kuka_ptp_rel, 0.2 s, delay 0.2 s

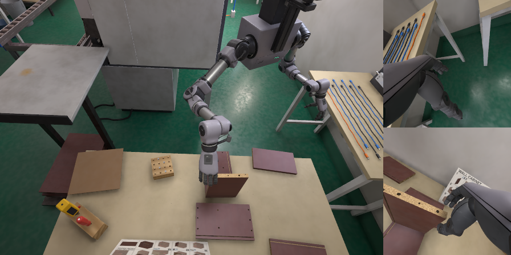R joints 19 59 91 46 -75 33, 528 -617 1052, 6 11 -99, 87 -50 0, 52, tips 15 14 124, 23 80 126, 5 82 125, -14 83 122, -35 81 109. L joints -20 24 125 14 -80 21, 337 353 827, -21 -3 -98, -97 -13 21, 96, tips 15 12 123, 26 -104 125, 5 -106 125, -16 -106 122, -40 -102 103. Torso joints 473. Base. Camera 796 -880 1855, -54 29 -79, 43 90 3

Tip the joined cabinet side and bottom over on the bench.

R: PTP_REL {A1 -3.53, A2 3.28, A3 -3.31, A4 11.46, A5 7.98, A6 -2.73}
R: GRIP(43.2)
R: SET_middle({middle_x 0.0, middle_y -1.6, middle_z 0.0})
R: SET_ring({ring_x 0.3, ring_y -1.8, ring_z 0.0})
L: PTP_REL {A1 0.03, A2 0.12, A3 -0.02, A4 0.07, A5 0.02, A6 0.06}
